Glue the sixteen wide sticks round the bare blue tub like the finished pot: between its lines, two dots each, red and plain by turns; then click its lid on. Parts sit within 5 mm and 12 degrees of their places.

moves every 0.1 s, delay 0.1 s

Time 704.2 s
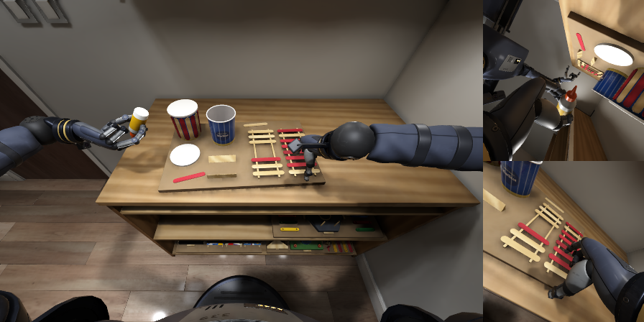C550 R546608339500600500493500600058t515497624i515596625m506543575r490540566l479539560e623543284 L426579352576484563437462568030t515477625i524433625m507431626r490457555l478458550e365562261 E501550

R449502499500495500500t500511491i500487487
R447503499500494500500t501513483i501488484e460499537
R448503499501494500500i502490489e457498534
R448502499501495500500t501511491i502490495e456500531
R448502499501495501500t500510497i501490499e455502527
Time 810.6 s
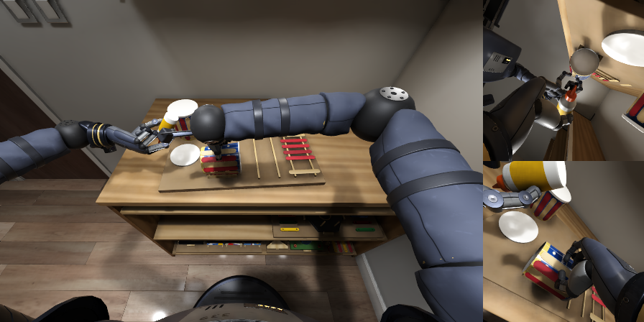C550 R482602346510599503489498599010t518529606i518565607m507544564r490542558l479541553e562548318 L446582351576485563437462567030t515477625i524433625m506431626r490457555l478458550e366558265 E501550

R498481505495502501500m500500506r500499505
R498483511491504501500m500500506l501498503
R498487513489505501500m500500505r500501503l501498503
R498491510490504501500r500500502
R499494506494503501500m500500502r500500502l500500502
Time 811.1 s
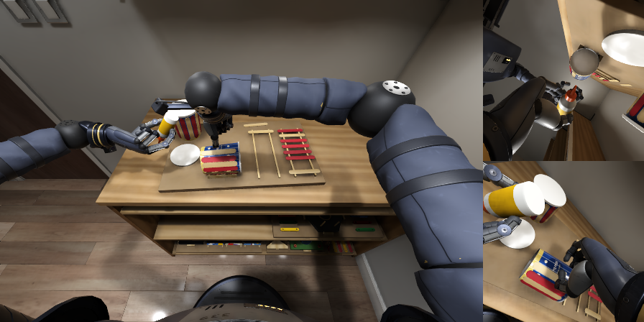C550 R481594350508599491495509599010t518529606i518565607m507544572r490541563l479539556e560545318 L446582351576485563437462567030t515477625i524433625m506431626r490457555l478458550e366558265 E501550

R500497503
Rr500499501l500500501
R500500500500500500500r500499501l500500501
hold
Rl500501501
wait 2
Ri500501502m500500501
Rt500495507i499507510m499500509
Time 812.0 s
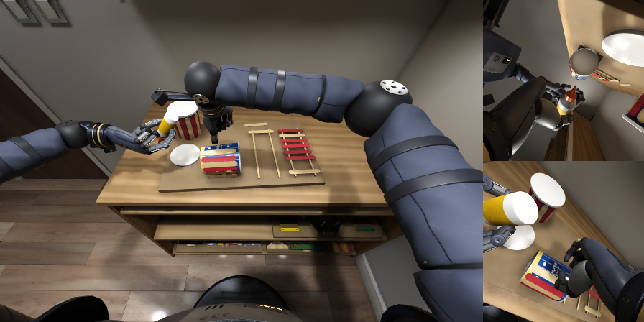C550 R481592351507599485497515599010t518529606i518565607m507544574r490540566l478539559e558545318 L446582351576485563437462567030t515477625i524433625m506431626r490457555l478458550e366558265 E501550

Rt500483516i500521517m498510530
Rt500469517i502533514m499538546
Rt498467508i506529505m500559538
Ri506514500m502544519
Rt498489498i504506499m502524502
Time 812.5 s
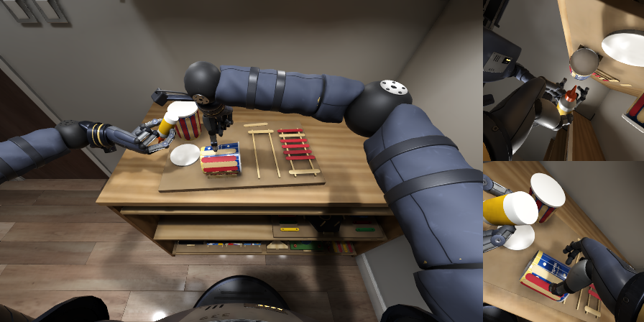C550 R481592351507599485497515599076t517499625i520600626m505579623r490540566l478539560e558545318 L446582351576485563437462567030t515477625i524433625m506431626r490457555l478458550e366558265 E501550

Rm501510499
hold
hold
hold
Rt500511502i500494501m500493500
